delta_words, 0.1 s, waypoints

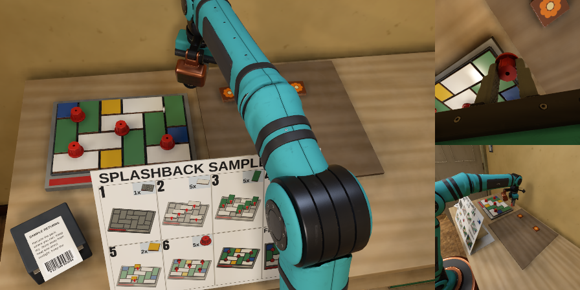R -4 766 781, -4 100 1, 98 4 -20, 25. Base. Camera 884, 5 81 59, 100 -6 0

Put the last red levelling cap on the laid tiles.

R left 69 down 17 near 39 ccw 15 tipright 1 close 8 B500500500
